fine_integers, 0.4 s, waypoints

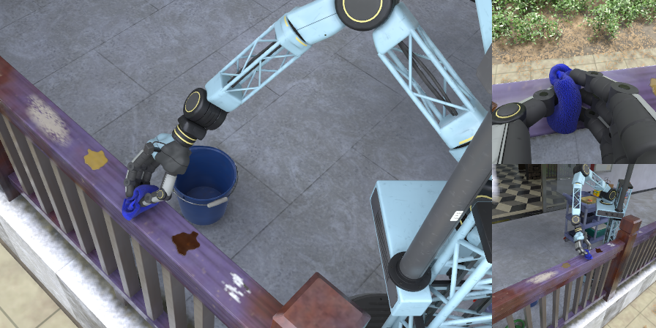R 249 795 995, -41 59 -69, 83 56 0, 20, tips 0 -28 176, 30 2 177, 0 15 178, -30 7 178. Camera -587 624 2263, 59 -6 -81, -3 -100 6
24864,79521,99470,-11152,-21121,-4735,1960,0,-2817,17553,3034,201,17673,0,1473,17794,-3034,715,17804

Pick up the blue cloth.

24497,79186,101992,-10082,-22078,-5164,470,0,-1086,16971,3034,-433,17350,0,549,17447,-3034,-169,17354
